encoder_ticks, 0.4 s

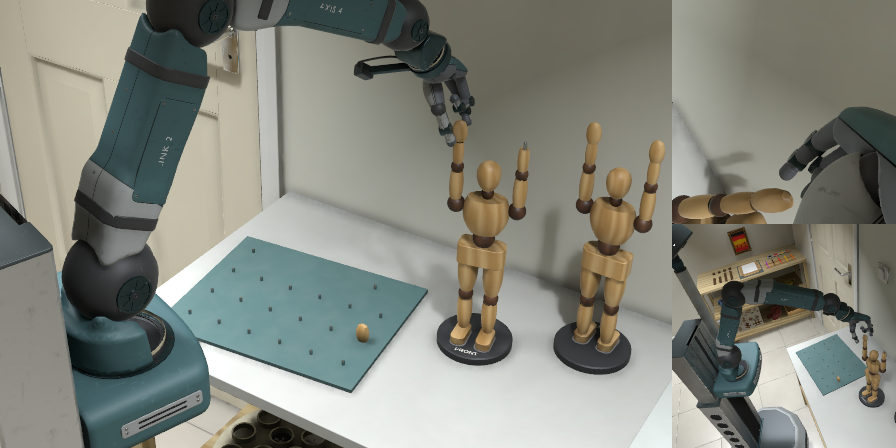R joints -4 18 96 25 -30, 664 38 405, 15 -29 -94, 88 47 0, 36, tips 15 12 124, 15 82 125, 7 44 71. Torso joints 626. Camera -395 -1052 1194, 51 67 -54, 80 -60 0
2003,2256,3142,2329,1703,36,15,12,124,15,82,125,7,44,71,626

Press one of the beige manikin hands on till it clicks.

2011,2251,3154,2333,1755,37,15,11,124,15,82,125,7,43,74,626
